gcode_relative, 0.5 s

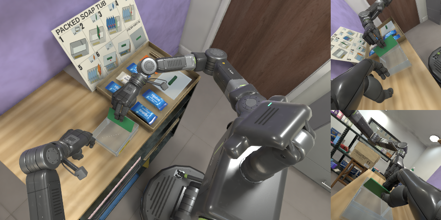R 453 -74 943, 4 58 -81, 9 81 59, 0, tips 14 39 124, 23 53 125, 6 52 125, -10 43 56, -22 42 51. L 496 98 948, 0 0 -100, 1 100 0, 31, tips 15 -24 124, 24 -70 126, 6 -70 126, -10 -41 66, -22 -39 59. Base. Camera 232 237 1733, 9 -47 -88, -90 -42 13

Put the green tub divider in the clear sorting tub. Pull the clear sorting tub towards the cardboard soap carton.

T1 G91 G1 X2.1 Y-0.2 Z-8.5 A-0.2 B-2.9 C0.0 S0.2
T2 G91 G1 X0.0 Y0.0 Z0.0 A0.0 B0.0 C0.0 S30.8
